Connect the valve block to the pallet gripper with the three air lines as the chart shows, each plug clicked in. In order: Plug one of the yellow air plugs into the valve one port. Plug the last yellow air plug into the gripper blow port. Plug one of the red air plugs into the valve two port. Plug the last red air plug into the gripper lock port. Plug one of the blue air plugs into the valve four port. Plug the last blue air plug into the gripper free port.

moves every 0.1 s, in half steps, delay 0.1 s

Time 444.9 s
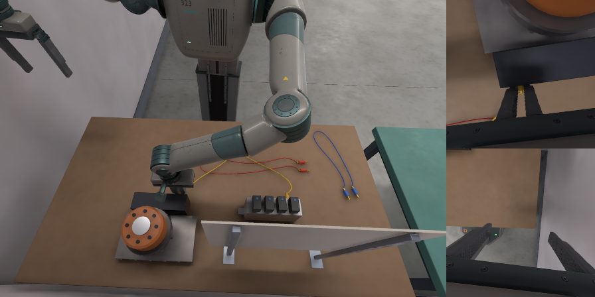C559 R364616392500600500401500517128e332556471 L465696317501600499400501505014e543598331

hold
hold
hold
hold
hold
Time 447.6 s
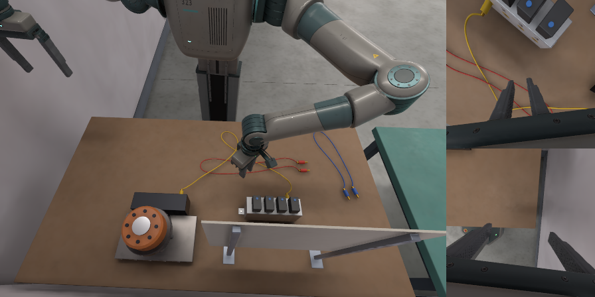C559 R364616392500600500401500517128e332557471 L533685335500600500434500425028e612588348

L677504534500434500500e646500625
L677508534501434499500e634504632
L676510533501434499500e625500641
L667514530501436499500
L653516528501442499500
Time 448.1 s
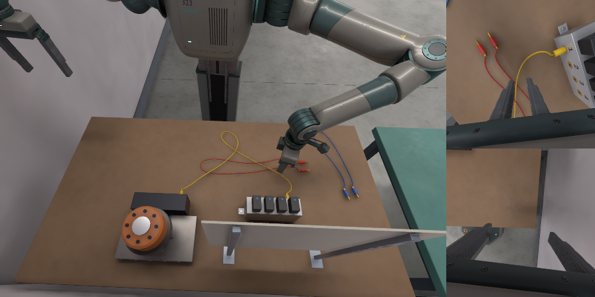C559 R364616392500600500401500517128e332556471 L567686341499600500474500404028e640588374

L629516526501452499500
L605516522499462499500
L576512514499474499500
L552508510499482499500
L530504507
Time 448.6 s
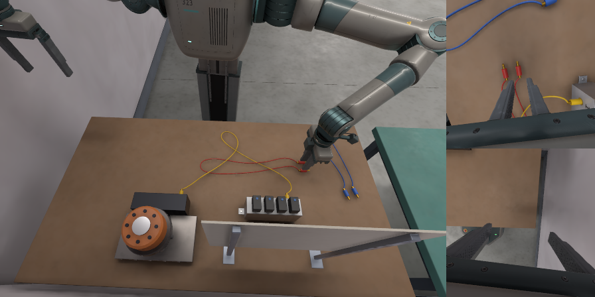C559 R364616392500600500401500517128e332556470 L587689344500600500499500400028e650589392

hold
hold
L501498501
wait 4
L499498501
hold
hold
L499518501500502500500
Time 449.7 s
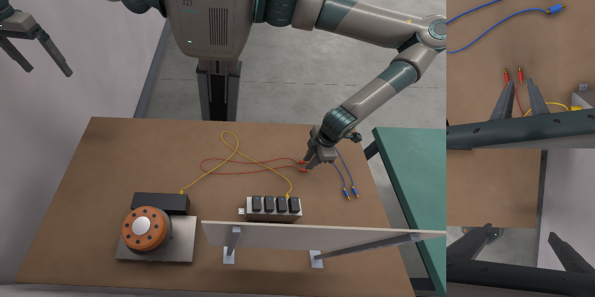C559 R364616392500600500401500517128e332556470 L589690345500600500501500400028e650589393

L500536503
L500556503
L501564501500502500500
L501560501
L501552501500502500500
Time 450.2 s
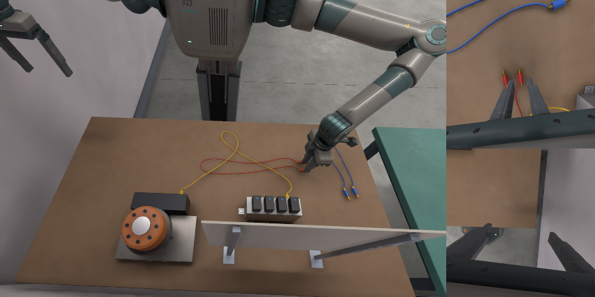C559 R364616392500600500401500517128e332556470 L589698345500600500500500400028e649592390

L500538503e491508483
L500526503e491502483
L499516501e496502490
L500508500e497504494
L501504501e497500494
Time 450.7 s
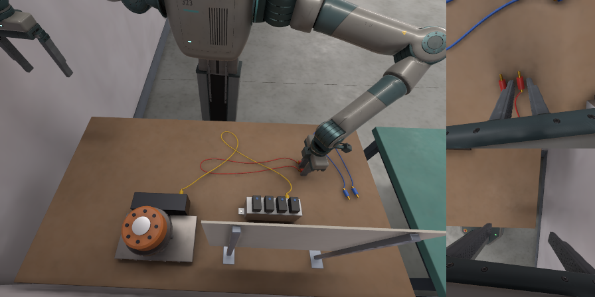C559 R364616392500600500401500517128e332556470 L589705345500600500499500400028e647593387

Le497498494
hold
L500498503500500500472
hold
hold
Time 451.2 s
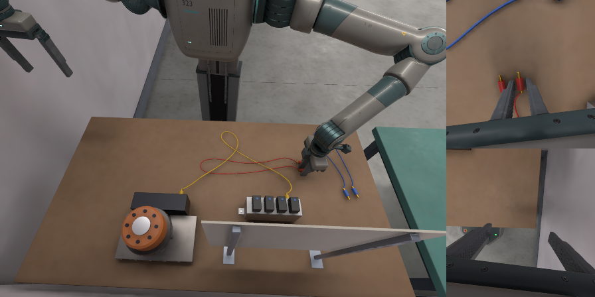C559 R364616392500600500401500517128e332556471 L589705345500600500499500400014e647593387

hold
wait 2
L501486501
L499470501
L493450499
L487436496
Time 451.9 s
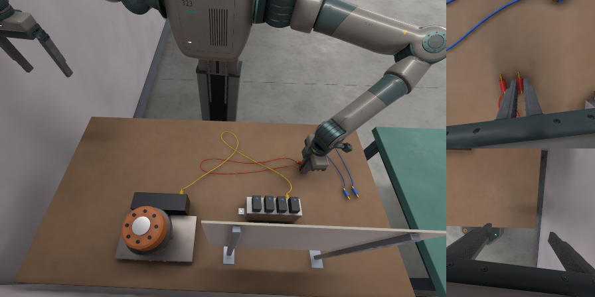C559 R364616392500600500401500517128e332556471 L589702345500600500499500400014e648592388

L482436493
L480446492
L484466493
hold
hold
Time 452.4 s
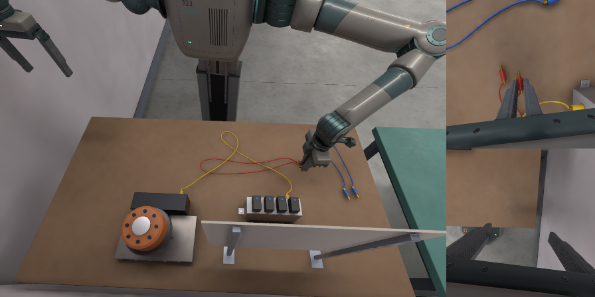C559 R364616392500600500401500517128e332556471 L585693343500600500499500400014e648590388

L499496501
hold
hold
L493492496499512501500
L484488490500524500500
L472480483500542500500
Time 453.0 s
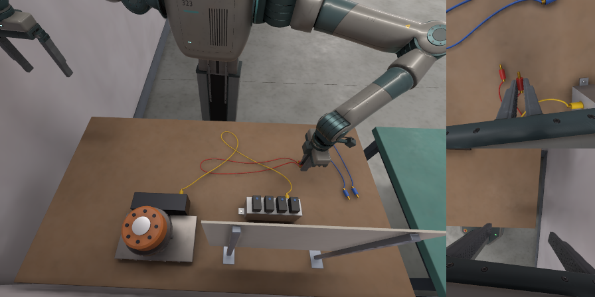C559 R364616392500600500401500517128e332556471 L584692342500600500494500400014e648590387

L463476478500558500500
L453474471500572500500
L446478466500582500500e463484438
L439484462500588500500
L436492462500590500500
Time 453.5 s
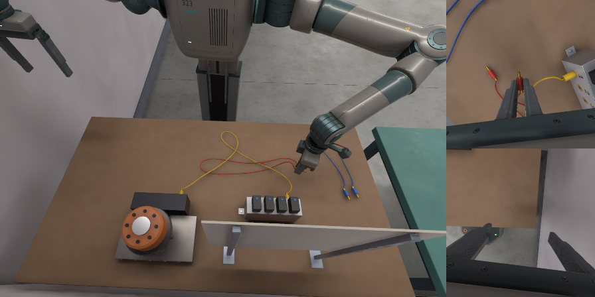C559 R364616392500600500401500517128e332556471 L575688336500600500449500414014e642588378

L436498459500590500500
L438506461499590501500
L439512459499592501500
L443518458499590501500e446500438
L450522456500586500500
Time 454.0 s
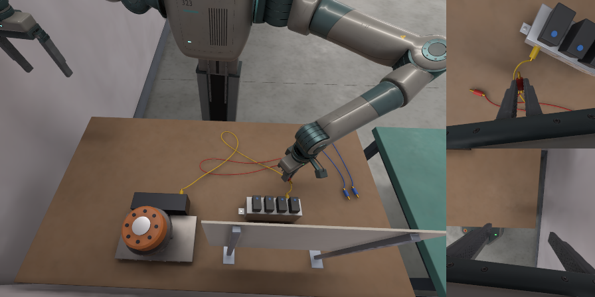C559 R364616392500600500401500517128e332556471 L563689328500600500409500459014e632588365

L457526458500578500500
L466526461500566500500
L472526463499552501500
L479522470499534501500
L483518477
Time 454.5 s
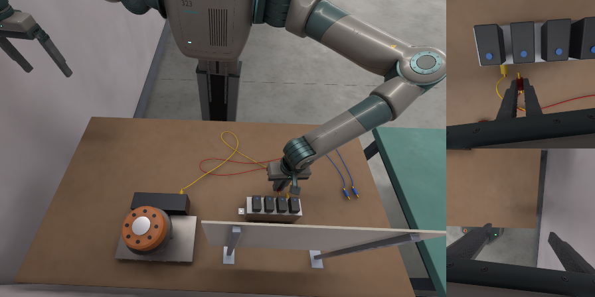C559 R364616392500600500401500517128e332556471 L556695320500600500400500502014e623589356

L489510486
hold
hold
hold
hold
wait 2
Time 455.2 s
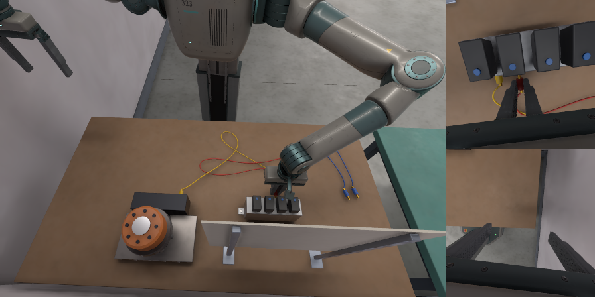C559 R364616392500600500401500517128e332556471 L554696318500600500400500505014e621590355

L503500503
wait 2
L503498497500502500500
L503498492
L501498487
L500498483500502500500
L500498480
L500498477
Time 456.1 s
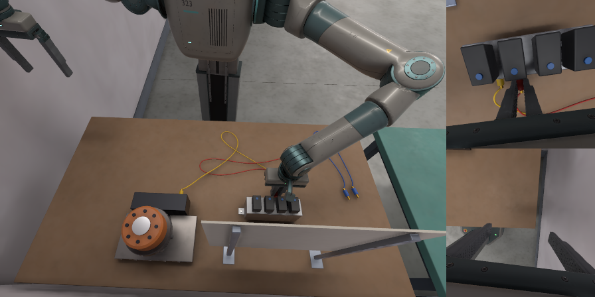C559 R364616392500600500401500517128e332556471 L554696316500600500400500506014e620590354

L498498473
L500498469
L500498472
L501500479
L501500493
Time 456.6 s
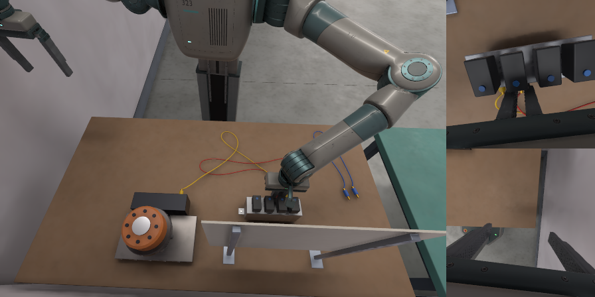C559 R364616393500600500401500516128e332556470 L554696313500600502400500506014e618590352

L501500507
hold
L501498510
hold
L501498507
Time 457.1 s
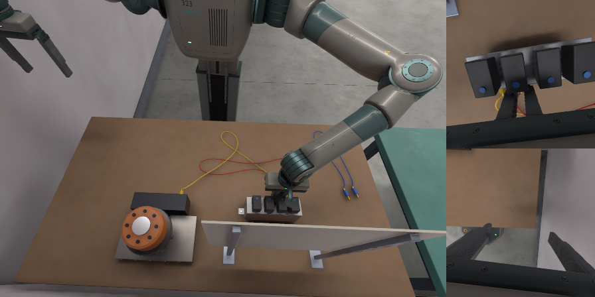C559 R364616392500600500401500517128e332556471 L554696312500600500400500506014e619590353

hold
hold
L501498507500500500515
Le496494496
hold
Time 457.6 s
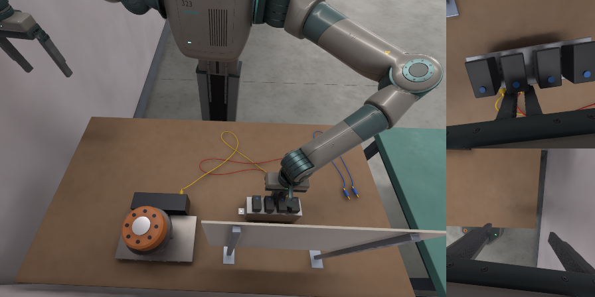C559 R364616392500600500401500517128e332557471 L554696313500600500400500506029e619590353

hold
hold
hold
hold
hold
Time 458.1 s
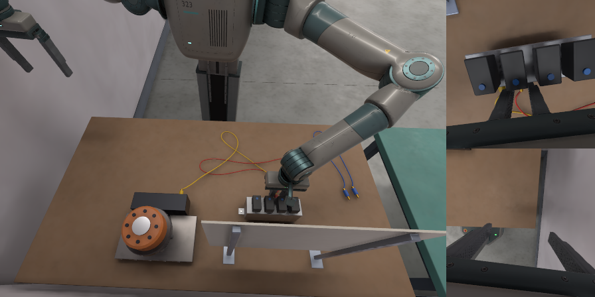C559 R364616392500600500401500517128e332557471 L554696313500600500400500506029e619589353

L501482513
L503464523500498500500
L509444537500484500500
L517436551500468500500
L531446562500448500500
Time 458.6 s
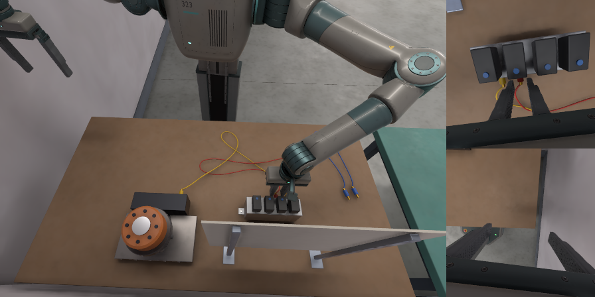C559 R364616392500600500401500517128e332557471 L555689318500600499400500499029e623586356

L546464568500432500500
L555484569501422501500e558496561
L561496569501416501500
L565502568503416500500
L567504569501416499500
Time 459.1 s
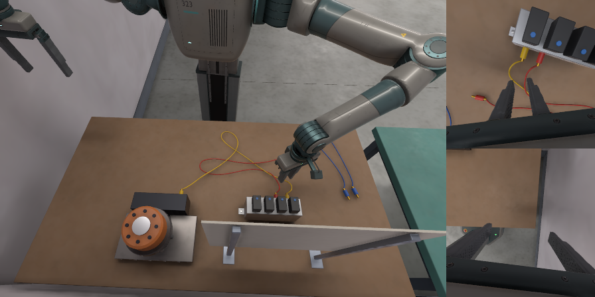C559 R364616392500600500401500517128e332557471 L565685330500600499413500451029e635585368

L567504569501416499500
L565504570500416500500
L565506570500414500500
L565508568500416500500
L561512563500420500500
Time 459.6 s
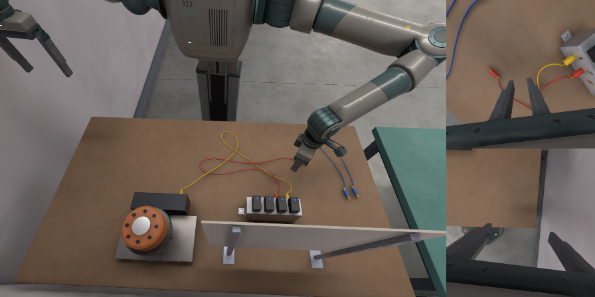C559 R364616392500600500401500517128e332557471 L578687344500600500454500411029e646588385

L555514558500428500500
L547514549500438500500
L538512541500450500500
L530508532500462500500
L523506525500474500500
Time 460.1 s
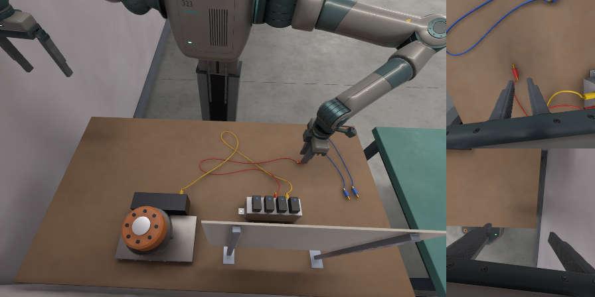C559 R364616392500600500401500517128e332556471 L587689353500600500494500400029e652590398

hold
hold
hold
hold
L500518503
L500536503500498500500
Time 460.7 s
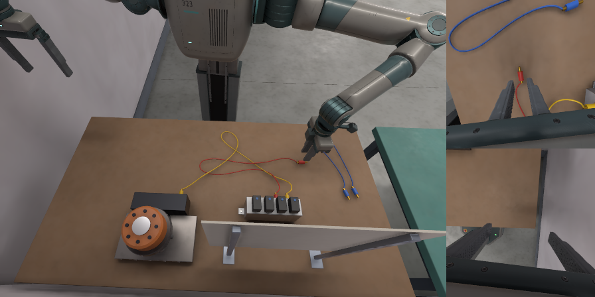C559 R364616392500600500401500517128e332556470 L589690355500600500500500400029e653590400

L500556503
L501564501e487510468
L500560500
L501552501
L500536503
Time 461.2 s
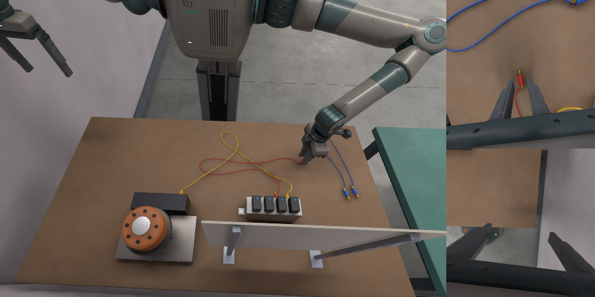C559 R364616392500600500401500517128e332556471 L589701354500600500501500400029e651592395

L500526503
L500516503
L501510501
hold
hold
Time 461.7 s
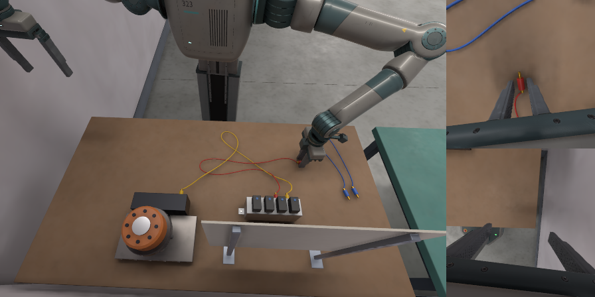C559 R364616392500600500401500517128e332556471 L589705355500600500501500400029e650593393

hold
L500500503500500500471
hold
hold
hold
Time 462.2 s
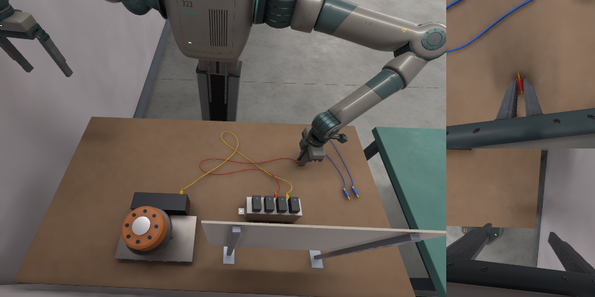C559 R364616392500600500401500517128e332556471 L589706355500600500501500400014e650593393

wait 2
L500486500e500486497
L499470501
L493448499
L486436500
L480436500
L477446500
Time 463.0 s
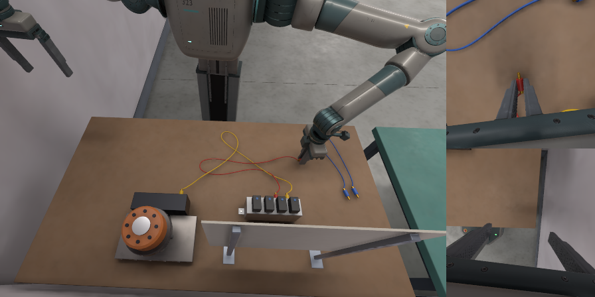C559 R364616392500600500401500517128e332556470 L588698354500600500501500400014e651590395

L482466499
L490482499
hold
hold
hold
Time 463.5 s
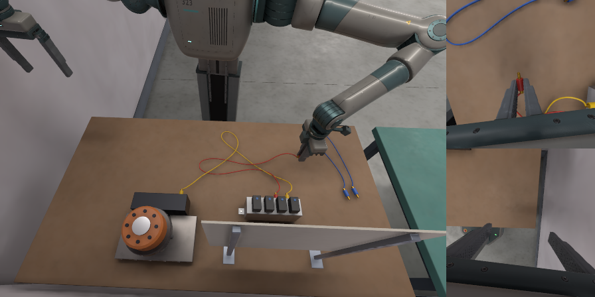C559 R364616392500600500401500517128e332556470 L585693354500600500501500400014e651589394

L480492500500504500500
L456486496500510500500
L421478489500522500500
L392474486500532500500
L366472482500540500500e423494370
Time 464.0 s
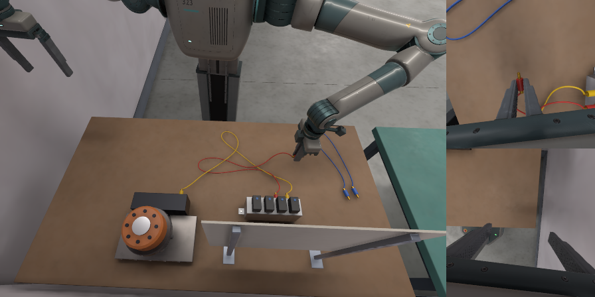C559 R364616392500600500401500517128e332556470 L576690352500600500492500400014e646589385

L347472481500546500500e399490352
L336476478500550500500e378494345
L332482477501552501500e359496349
L330486478500554503500e349500362
L329488477500554503500e345498375
